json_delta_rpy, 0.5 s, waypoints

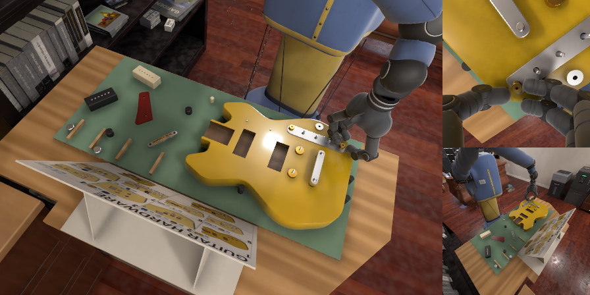R 586 320 63, 0 0 -100, -50 -87 0, 14, tips 0 -19 158, 15 18 160, -15 17 160. Base. Camera 1154 244 716, -47 -24 -85, -56 82 8

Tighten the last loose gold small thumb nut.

{"arm": {"position": {"x": -0.2, "y": -0.2, "z": 0.2}, "rotation": {"roll": 0.1, "pitch": 0.0, "yaw": -0.3}, "grip": 0.03, "thumb": {"thumb_x": 0.0, "thumb_y": 5.0, "thumb_z": 0.0}, "index": {"index_x": 0.0, "index_y": -5.0, "index_z": 0.0}, "middle": {"middle_x": 0.0, "middle_y": -5.0, "middle_z": 0.0}}, "base": {"forward": 0.0, "left": 0.1, "turn_left": 0.0}}
